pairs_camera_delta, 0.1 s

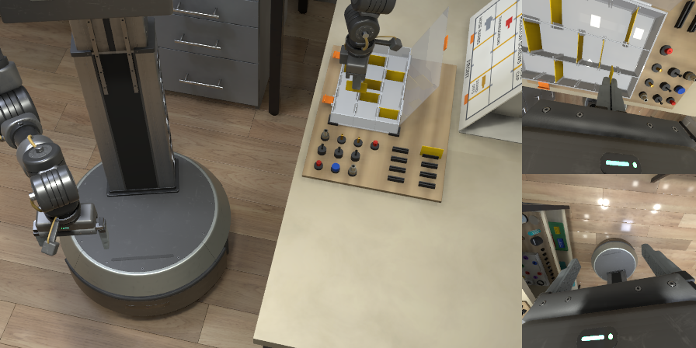R -383 146 1600, -1 57 82, -100 6 -5, 110. L 240 -227 1931, 5 58 81, -22 80 -56, 1. Base. Camera 1554, 1 -57 -82

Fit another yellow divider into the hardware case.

R: position x=+0 y=+0 z=-1 | L: position x=-13 y=-15 z=+20 rotation rx=-0.1 ry=-0.1 rz=+0.1 grip=-1 | base forward=+0 left=+0 turn_left=+0.0
